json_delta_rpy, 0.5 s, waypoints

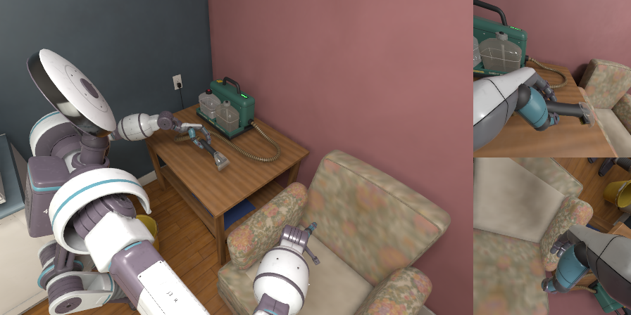R 702 -467 850, 95 10 -31, -32 40 -86, 70, tips 21 13 153, 30 103 154, 6 104 154. L 651 244 886, 11 -73 -67, -99 -16 2, 25, tips 20 -32 153, 31 -79 154, 6 -76 154. Base. Camera 119 -726 1797, 45 57 -68, 79 -62 0

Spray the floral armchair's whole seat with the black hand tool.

{"right": {"position": {"x": -0.2, "y": -0.1, "z": 0.1}, "rotation": {"roll": 0.1, "pitch": 0.0, "yaw": 0.1}, "thumb": {"thumb_x": 0.0, "thumb_y": -0.1, "thumb_z": 0.0}, "index": {"index_x": 0.0, "index_y": -0.3, "index_z": 0.0}, "middle": {"middle_x": 0.7, "middle_y": 0.2, "middle_z": 0.0}}, "left": {"position": {"x": 27.1, "y": -114.5, "z": 40.8}, "rotation": {"roll": 3.5, "pitch": 0.3, "yaw": 3.9}, "grip": 0.09, "thumb": {"thumb_x": 7.0, "thumb_y": -34.0, "thumb_z": -12.0}, "index": {"index_x": -1.5, "index_y": 22.4, "index_z": -8.2}, "middle": {"middle_x": 0.4, "middle_y": 10.3, "middle_z": -4.6}}, "base": {"forward": 0.0, "left": -0.2, "turn_left": 0.0}}
